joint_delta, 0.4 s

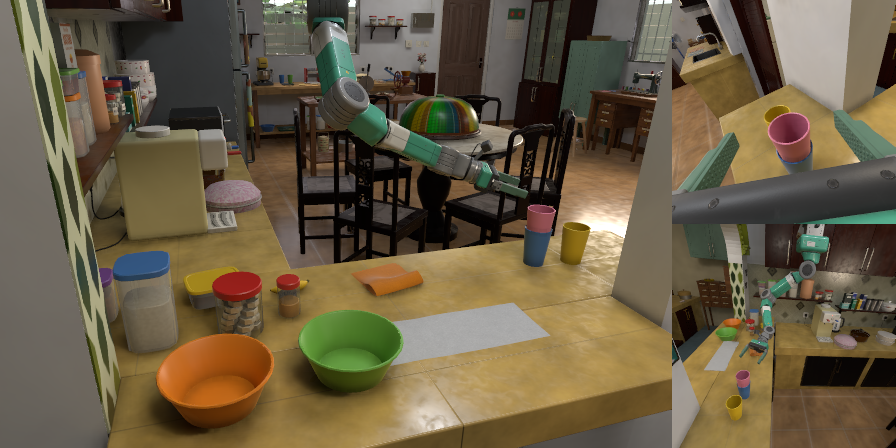R joints -76 55 -124 92 -47 -33 -71, -456 353 1060, -86 41 -31, 43 90 0, 110. Torso joints 446. Base. Camera 397 1476 1467, -26 -89 -37, -96 28 0

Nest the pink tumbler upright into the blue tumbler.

R571539444607512465476500 B500500500
